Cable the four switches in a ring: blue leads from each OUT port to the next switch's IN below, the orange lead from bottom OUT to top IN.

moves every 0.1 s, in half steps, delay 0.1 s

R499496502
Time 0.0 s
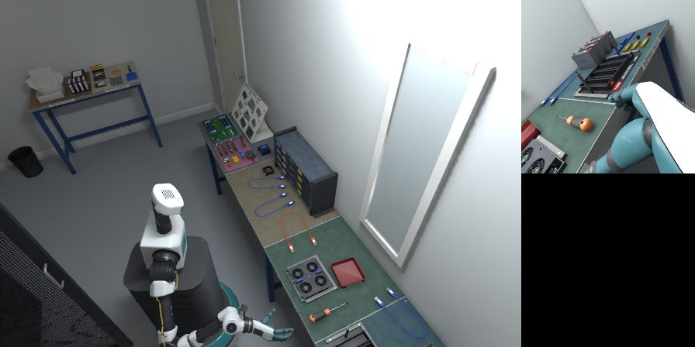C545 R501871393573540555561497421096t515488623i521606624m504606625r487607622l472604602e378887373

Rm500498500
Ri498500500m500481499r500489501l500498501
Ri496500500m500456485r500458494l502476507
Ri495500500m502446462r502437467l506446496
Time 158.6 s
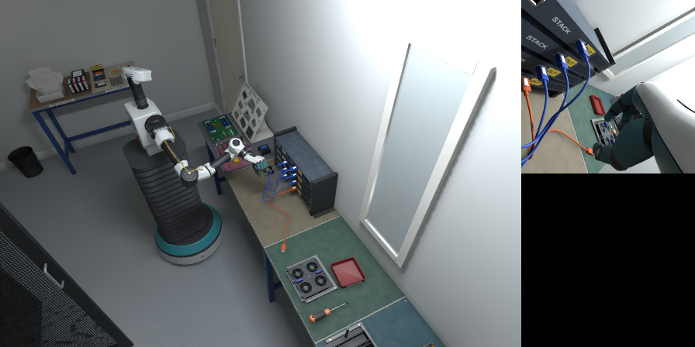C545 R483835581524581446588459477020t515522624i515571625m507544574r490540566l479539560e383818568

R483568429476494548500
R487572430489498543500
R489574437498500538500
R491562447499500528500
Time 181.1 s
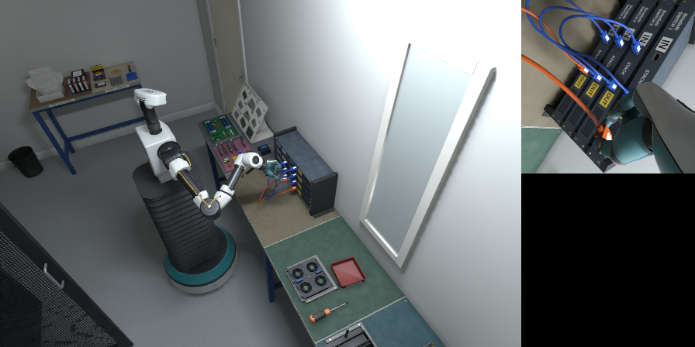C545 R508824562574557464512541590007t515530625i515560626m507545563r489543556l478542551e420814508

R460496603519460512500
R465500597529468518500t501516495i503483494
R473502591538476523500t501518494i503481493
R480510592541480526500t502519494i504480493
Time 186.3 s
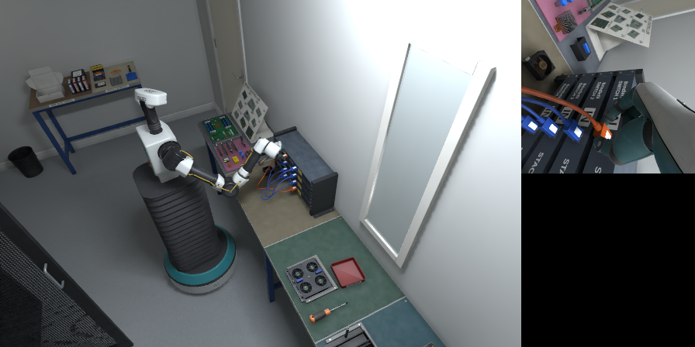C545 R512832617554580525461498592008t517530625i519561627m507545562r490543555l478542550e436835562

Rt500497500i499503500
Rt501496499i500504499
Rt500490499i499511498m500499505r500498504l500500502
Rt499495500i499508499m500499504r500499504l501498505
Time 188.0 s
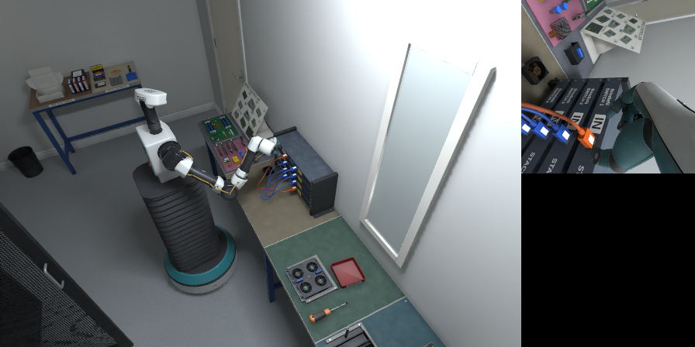C545 R506820614558577526461498592031t515515625i515578626m506544574r490540566l478539559e437833554

R461432487509498481500
R473450492505498488500
R486472498502500494500
hold
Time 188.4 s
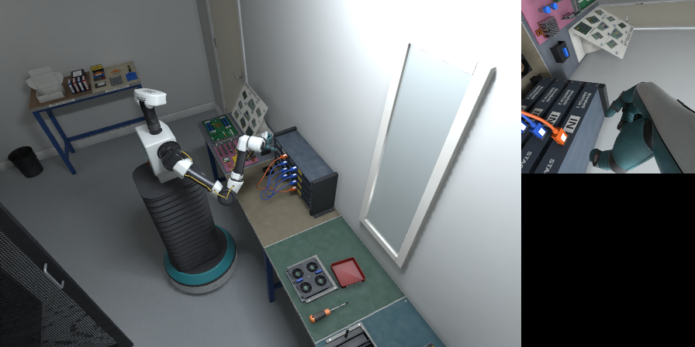C545 R498805610567567531460499592033t515513625i515580626m506544574r490540566l478539559e436829542

hold
hold
hold
hold
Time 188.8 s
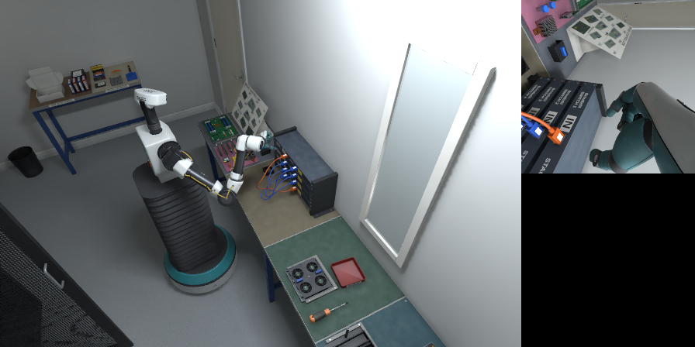C545 R498804610568566531460499592033t515513625i515580626m506544574r490540566l478539559e436829541

hold
hold
hold
hold
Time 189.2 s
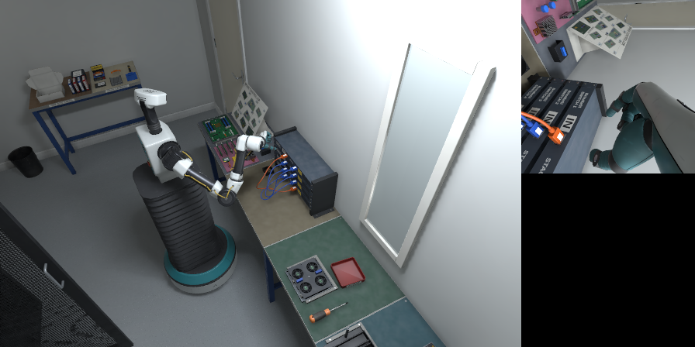C545 R498804610568566531460498592033t515513625i515580626m506544574r490540566l478539559e436829541

hold
hold
hold
hold
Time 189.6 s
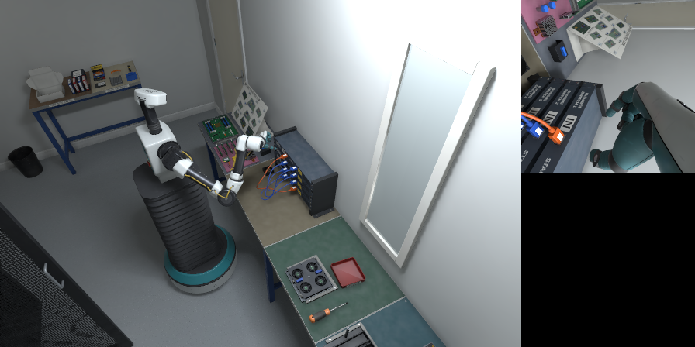C545 R498804610568566531460499592033t515513625i515580626m506544574r490540566l478539559e436829541

done
